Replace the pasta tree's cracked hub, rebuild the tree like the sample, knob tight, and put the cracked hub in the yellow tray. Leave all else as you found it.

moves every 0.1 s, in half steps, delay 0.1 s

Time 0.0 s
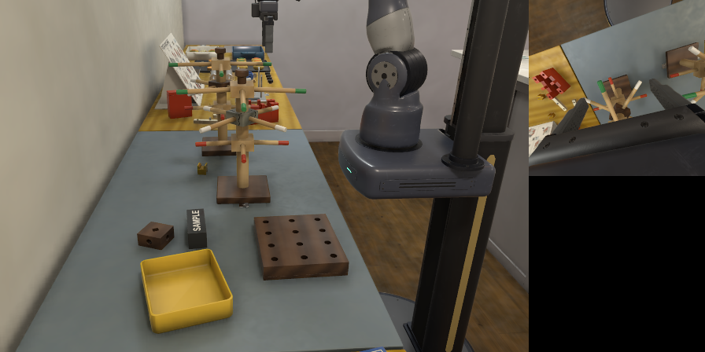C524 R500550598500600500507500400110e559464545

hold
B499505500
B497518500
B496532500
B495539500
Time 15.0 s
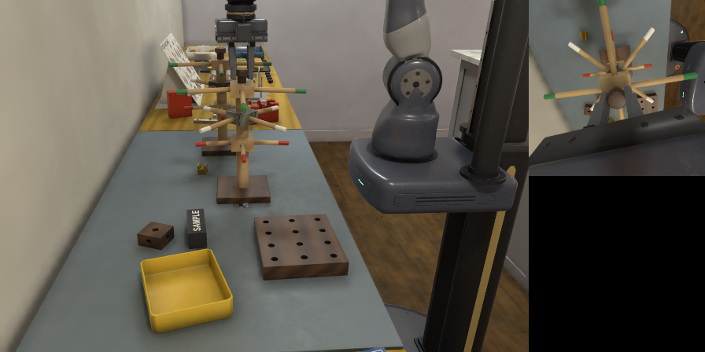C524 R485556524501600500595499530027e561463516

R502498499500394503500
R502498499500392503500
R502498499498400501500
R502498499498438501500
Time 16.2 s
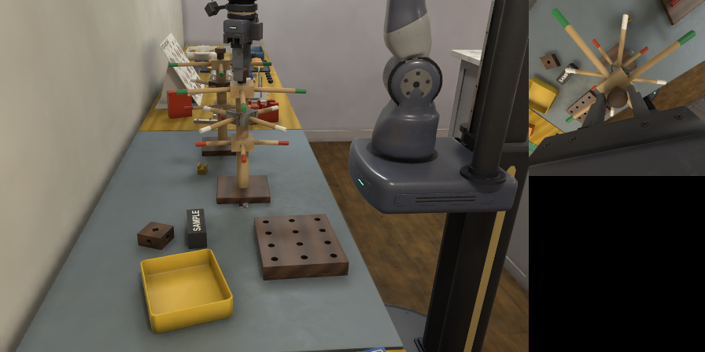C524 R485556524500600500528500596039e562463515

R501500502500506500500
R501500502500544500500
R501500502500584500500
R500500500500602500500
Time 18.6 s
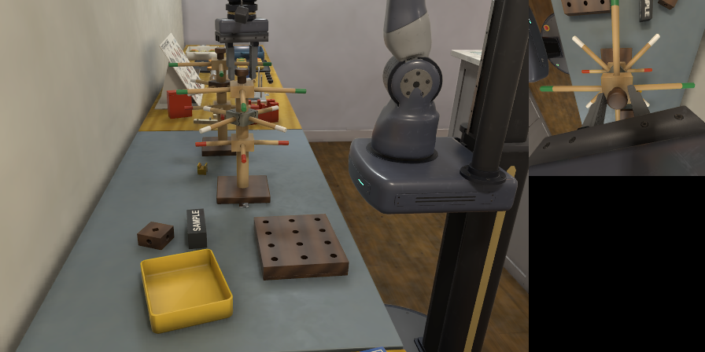C524 R485556524500600500403500476039e562463515

R501498502498606501500
R500498500500606500500
R500500500500604500500
R500500500500606500500
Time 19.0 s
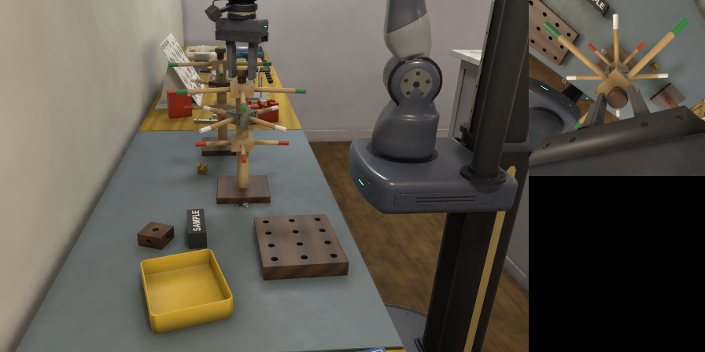C524 R485556524500600500414500551039e562463515

R501500502498606501500
R501500502498604501500
R501498502500598500500
R500498500500562500500
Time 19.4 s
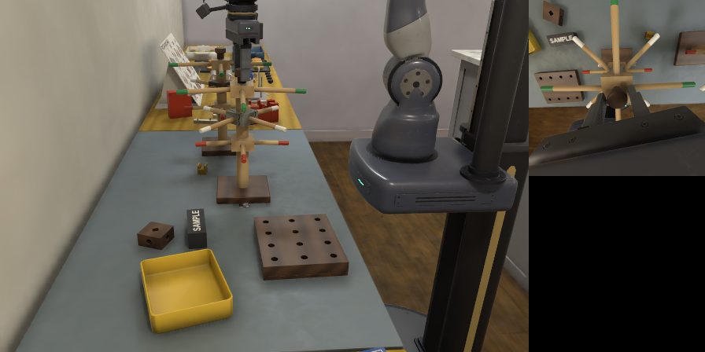C524 R485556524500600500476500597039e562463516

hold
hold
R501500502500500500461
hold
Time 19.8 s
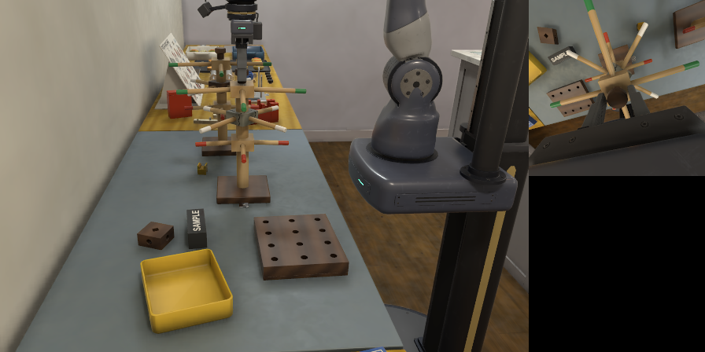C524 R485556524500600500494500600039e562463515

hold
hold
R502500499500492500500
R502500499500456500500
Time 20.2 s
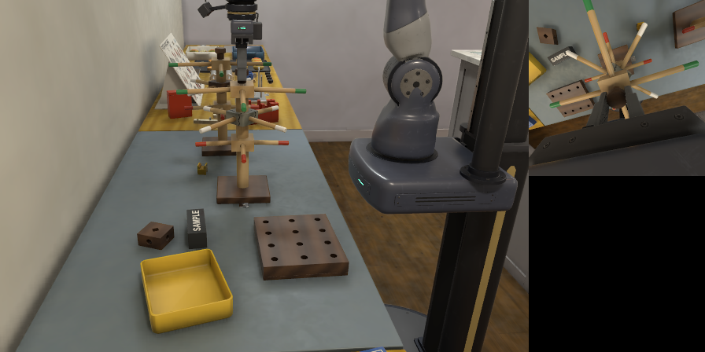C524 R485556524500600500493500600029e562463516

R502500499500416500500
R502498499500398500500
R502498499500394500500
R502498499502394499500
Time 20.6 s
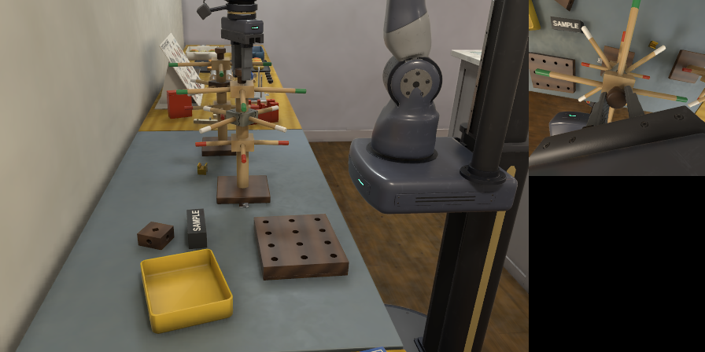C524 R485556524500600500438500579029e562463516

R502498499502392499500
R502498499502394499500
R502498499500392500500
R502498499501392502500
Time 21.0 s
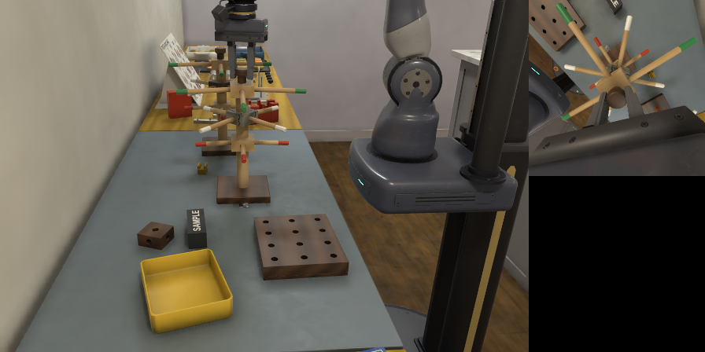C524 R485556524500600500401500511029e562463516

R502498499501392502500
R502496499501394502500
R502496499501394502500
R502496499501394502500
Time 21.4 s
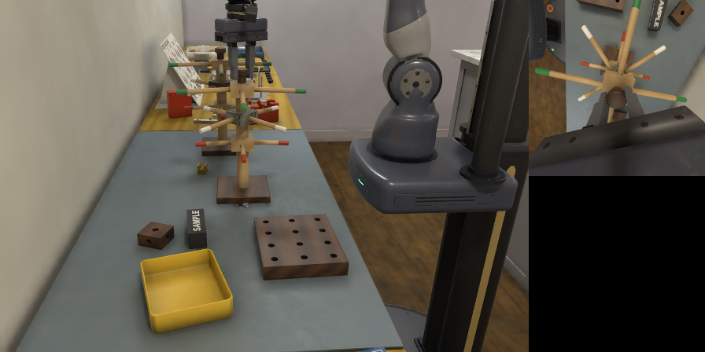C524 R485556524500600500422500437029e562463516

R502496499501394502500
R502496499501392502500
R502496499501392502500
R502496499501394502500
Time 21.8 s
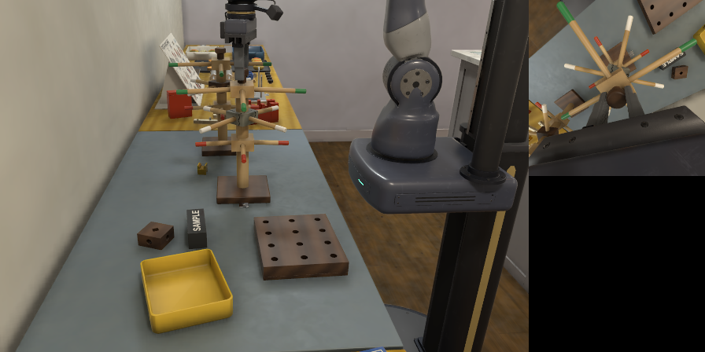C524 R485556524500600499490500400029e562463516

R502496499501392502500
R502496499501394502500
R502496499501394502500
R502494499501394502500
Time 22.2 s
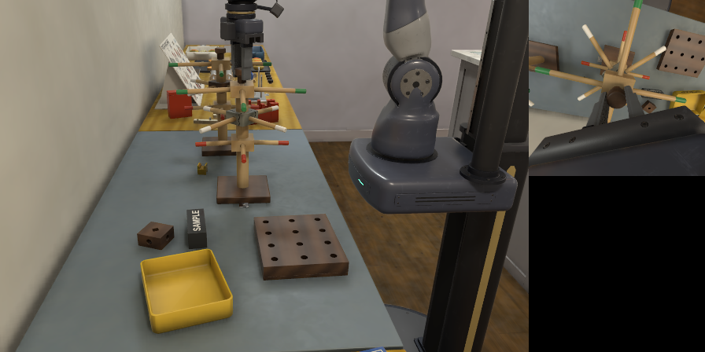C524 R485556524500600500564499423029e561463516

R502494499501392502500
R502494499501392502500
R502494499501394502500
R502494499501394502500
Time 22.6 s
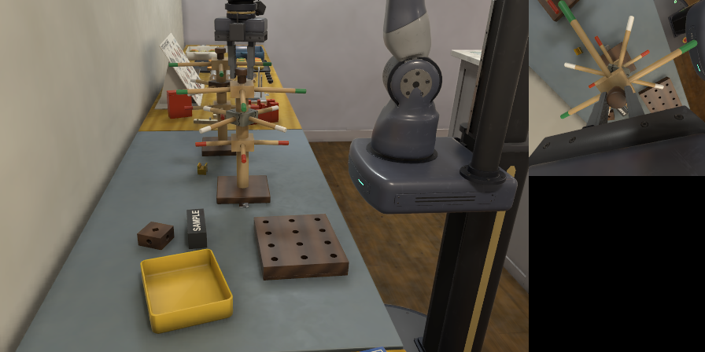C524 R485556524501600500600499491029e561463516

R502494499501392502500
R502494499501394502500
R502494499501394502500
R502494499500394503500
